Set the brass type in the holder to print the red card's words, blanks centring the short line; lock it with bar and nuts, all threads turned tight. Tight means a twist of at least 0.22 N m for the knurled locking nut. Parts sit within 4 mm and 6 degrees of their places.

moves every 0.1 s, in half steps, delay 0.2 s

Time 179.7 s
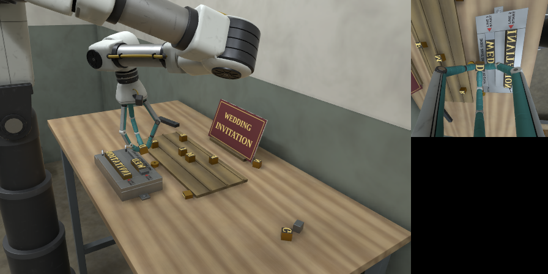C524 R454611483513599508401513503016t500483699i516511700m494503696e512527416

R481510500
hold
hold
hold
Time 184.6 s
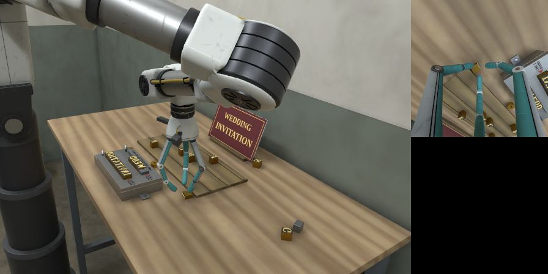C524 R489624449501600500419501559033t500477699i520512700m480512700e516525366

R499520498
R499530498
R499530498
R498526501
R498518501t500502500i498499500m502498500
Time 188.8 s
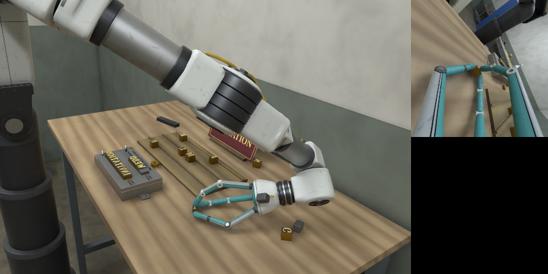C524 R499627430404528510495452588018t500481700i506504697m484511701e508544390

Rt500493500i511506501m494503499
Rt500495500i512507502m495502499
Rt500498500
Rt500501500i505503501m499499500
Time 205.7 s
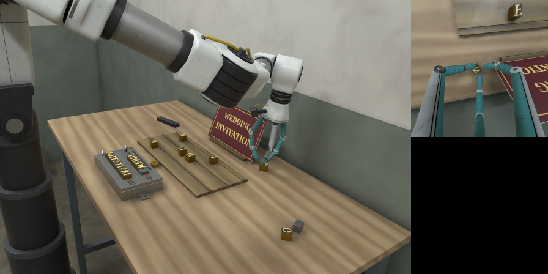C524 R550623491487599508506492600028t500480700i517510700m482511700e509538408

R508512512491424478500
R505536508492438484500
R502536506495460489500e492500521
hold
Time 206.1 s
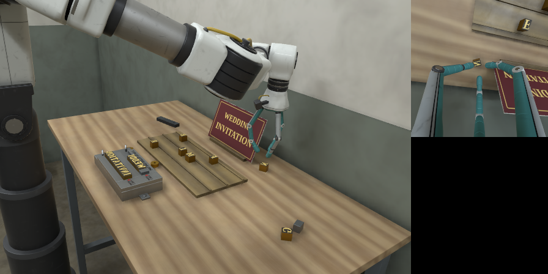C524 R551617492495600503472496596034t500477700i520511700m480512699e511534409

R497510499
hold
hold
hold
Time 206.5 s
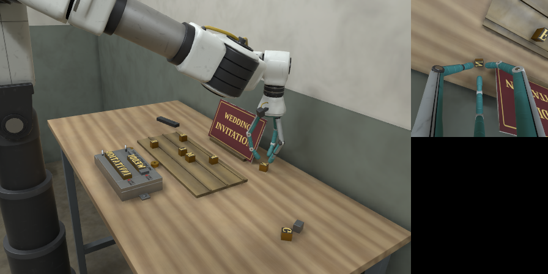C524 R552622493500600500455500589034t500477700i520511700m480512699e510534412

R497506499500498500500
R497516499500496500500
R497524499
R498526501
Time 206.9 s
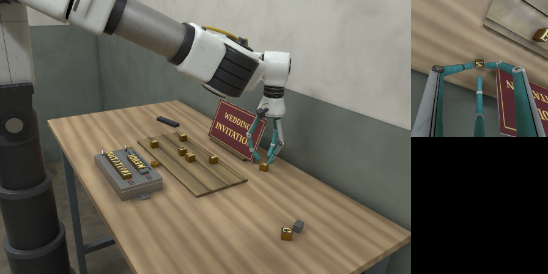C524 R552623492500600500455500589034t500477700i520511700m480512699e510535412

R498520501
R496514500t500503500i497498500m502499500
Rt500509500i492496500m507496500
R496502500t500512500i489494500m510494500
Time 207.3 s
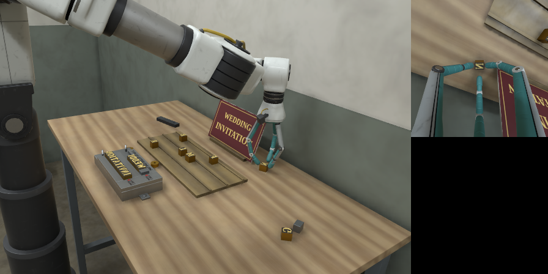C524 R552627493500600500454500589034t500477700i520511700m480512699e508536413

Rt500501500i500499500m510494501
Rt500503498i495495497m501499499
Rt500507497i490491495m503498497
R497496499t500508497
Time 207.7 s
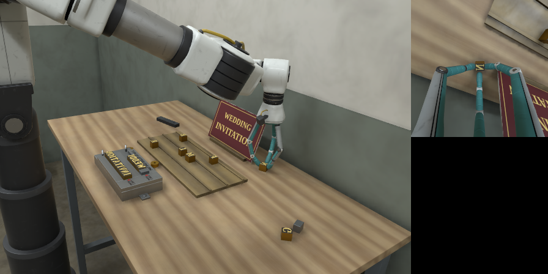C524 R552628492500600500454500589021t500481700i516511701m490506700e508536413

R497474499t500510497i490491496m504498498
R496446498i491490496
R499408491t500509498i492488497
R495386477499498498500
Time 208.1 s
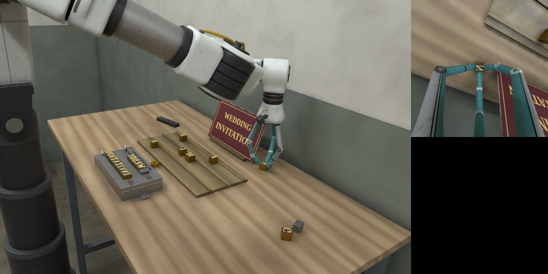C524 R552627492500600500454500589017t500483699i514512699m492504697e508536413

R468402457499486498500
R427438442501472497500e526490398
R379472451502460496500
R344490474501452494500
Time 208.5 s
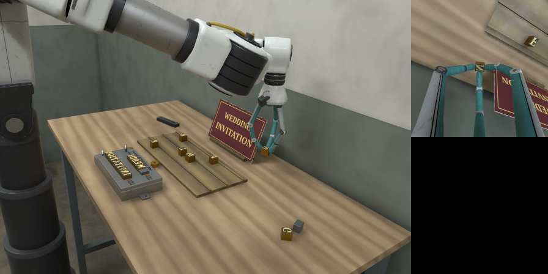C524 R551611489501600500451500587016t500483699i514512700m493504696e512532406

R321494498501448494500
R311498509500446493500i492487496
R312498510500446493500
R312498510500446493500
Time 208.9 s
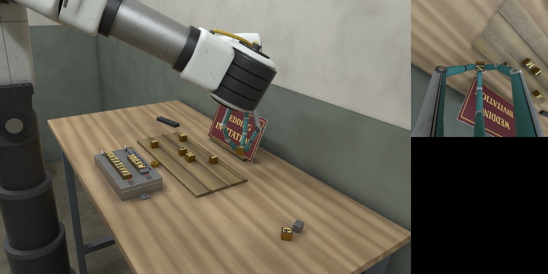C524 R527610484504600502430501571016t500483699i514512700m493504696e514534392

R312498510498446494500
R312498510498446494500
R312498510498446494500e481522552
R312498510498446494500
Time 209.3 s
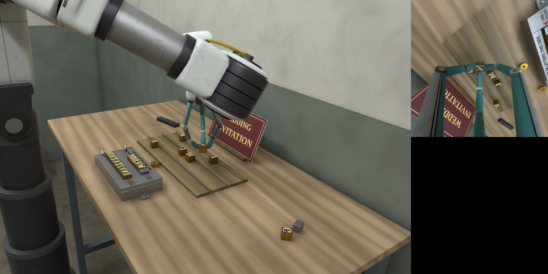C524 R498610486508600504412505548016t500483700i514511700m493504696e511539393

R314498509497446492500i493487496
R318500509497446492500
R334504508497452492500
R355508507497458492500
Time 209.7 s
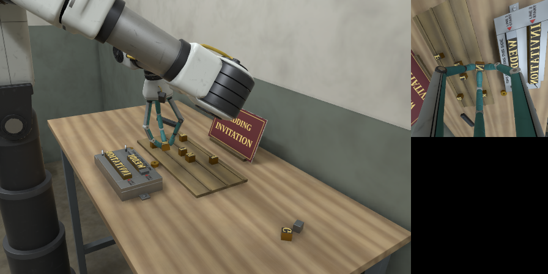C524 R469610488511599506402510520016t500483700i515511700m493504696e507543403

R390518506497468495500
R421524503498478497500
R454520503
hold
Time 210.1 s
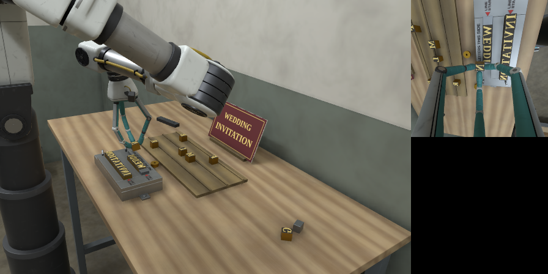C524 R447612489514599507401514497016t500483700i515511700m493504696e500547417

hold
hold
hold
hold
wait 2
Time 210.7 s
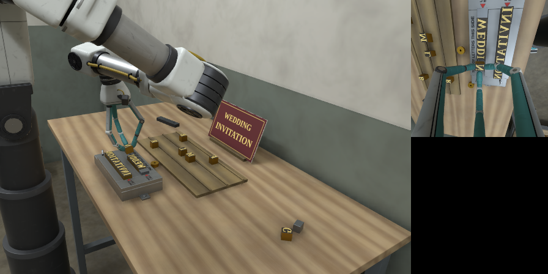C524 R443614489513599507401514494016t500482700i515511700m493504696e498549419

R498498501
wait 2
R500504500498498501500
R502510499498496504500
R502516499
R499516498
R497514499
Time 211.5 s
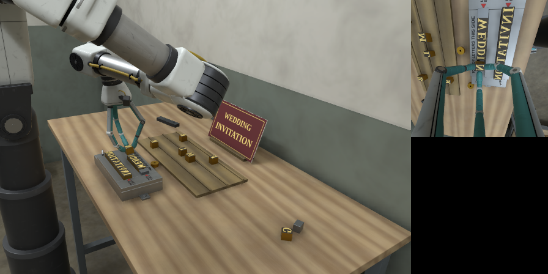C524 R444615489512599507401513493016t500482700i515511700m493504696e498549419

R494510499
R494506499
R492504498
R494504499
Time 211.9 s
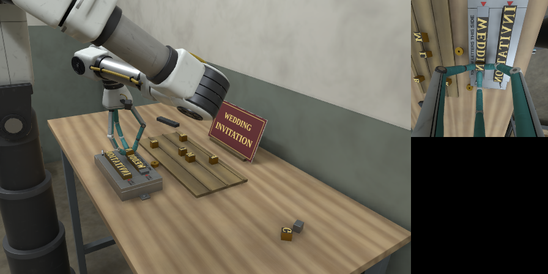C524 R444617489511599507401512492016t500482700i515511700m493504696e498549418

R496506500498500504500
R504508502493500511500
R509510504487500520500
R510508505485500521500
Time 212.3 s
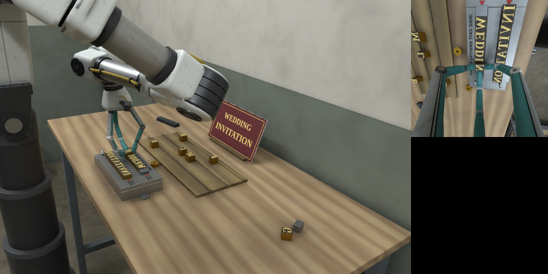C524 R443618489511599506401511492017t500482700i515510700m493504696e498550418

R509506504487500517500
R504502502493500511500
hold
hold
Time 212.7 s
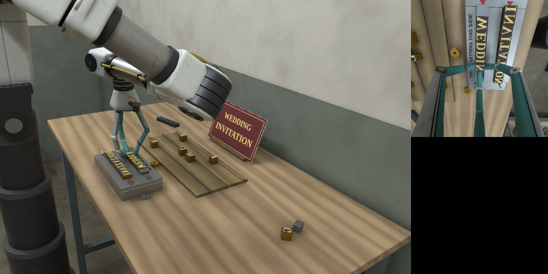C524 R444620489500600499400500491017t500482700i515511700m493504696e499549416

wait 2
R498500501t500504499i496494498
Rt500501500i499500500
Rt500499500i501500500m499501500
Rt500498500i502500500m498501500
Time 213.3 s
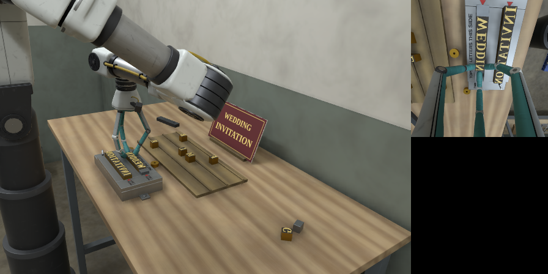C524 R444620489498600498400498492017t500482700i515511700m493504696e499549416

R497498499t500497500i502500500m497502500
R497496499t500496500i503500500m497502500
R497490499t500495500i504501500m497502500
R499482498t500497500m497502501
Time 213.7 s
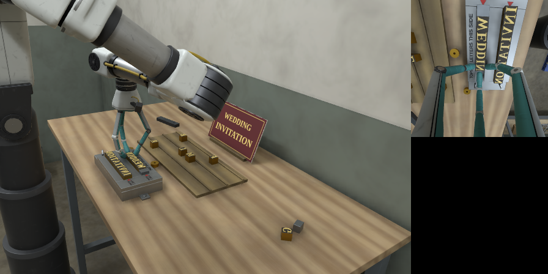C524 R445620489498600498400498492021t500481700i516513700m491505696e499549416

R512470490t500499500i501500500m494503502
R528464477499504498500i501499499m493504502
R549466462499526498500m494503502
R567474448499554498500m496502501
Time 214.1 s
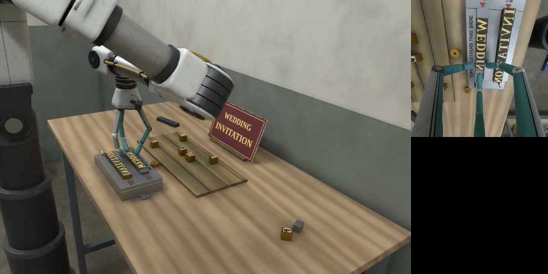C524 R445618488498600498400498491029t500476700i520513700m487508697e500548415

R585484432499586498500i500499500
R602492418499610498500
R614496411498624497500m499501500
R619498408498630497500
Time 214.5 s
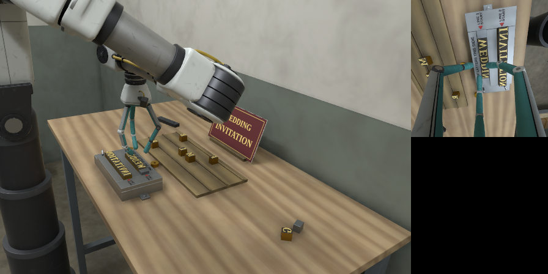C524 R454614481498600499401499514034t500477700i521512699m481511699e504547405

R619498408498632497500
R619498408498634497500
R619498408498634497500
R619498408498634497500
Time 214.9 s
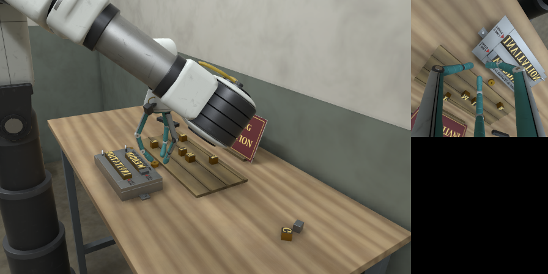C524 R473613467498600499433500574034t500477700i520512699m480512699e506548382

R621498407498632497500
R621498407500632496500
R621496407501632497500
R621496407501632497500
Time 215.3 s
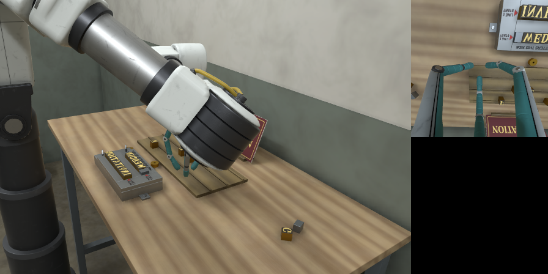C524 R493613452499600499501501600034t500477700i520512699m480512699e504546362

R621496407499634498500e483462414
R619498408499632498500e485460424
R619498408499634498500
R619498408499632498500
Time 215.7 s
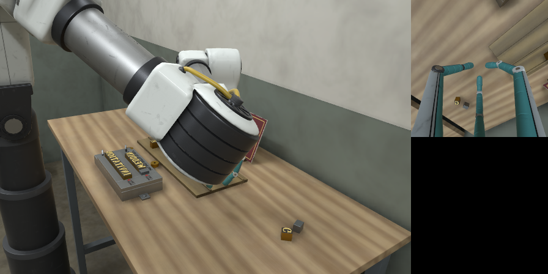C524 R512613437499600500567501574034t500477700i520512699m480512699e501542347

R619498408501634497500
R617502409499632498500
R609516414499626498500
R595530426499614498500
